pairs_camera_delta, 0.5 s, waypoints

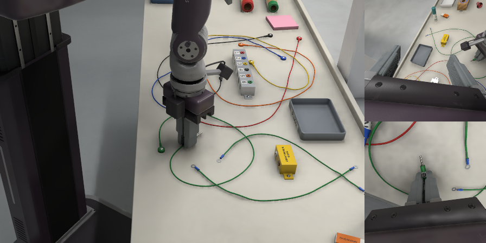R 10 35 1034, -1 80 60, 71 43 -55, 8. L 136 -280 1028, 51 82 -24, -85 52 -3, 94. Camera 1524, 3 -80 -60

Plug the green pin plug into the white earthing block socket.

R: position x=+11 y=-8 z=-14 rotation rx=-0.2 ry=+4.2 rz=+3.2 grip=-8 | L: position x=+0 y=+0 z=+0 rotation rx=+0.0 ry=+0.0 rz=-0.1
